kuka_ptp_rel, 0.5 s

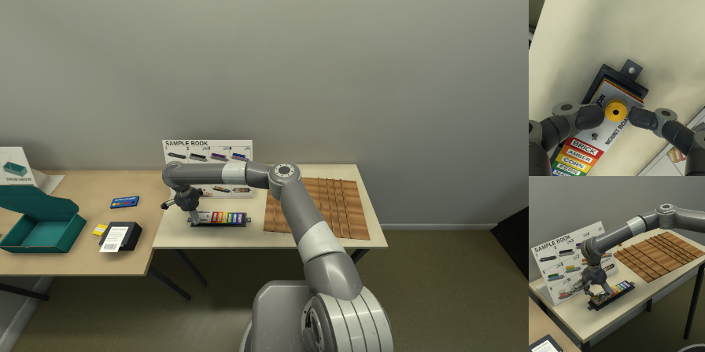R joints -8 95 84 76 118 -101 -92, 503 476 53, -2 -1 -100, 88 47 -2, 24, tips 0 -25 158, 30 124 157, 0 22 160, -30 125 157. Torso joints 883. Base. Camera 17 157 899, 65 0 -76, 1 -100 0

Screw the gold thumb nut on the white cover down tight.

PTP_REL {A1 0.04, A2 -0.04, A3 -0.01, A4 0.08, A5 0.02, A6 0.01, A7 0.03}
GRIP(13.9)
SET_thumb({thumb_x 0.0, thumb_y 4.5, thumb_z -0.1})
SET_middle({middle_x 0.0, middle_y -4.4, middle_z 0.1})
